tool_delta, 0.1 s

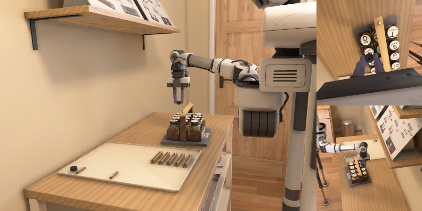R 97 242 1347, 0 100 -1, 95 0 -31, 24. Base. Camera 422, -1 19 98, 100 4 0

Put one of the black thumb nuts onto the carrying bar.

R548522488500501501476 B500500500
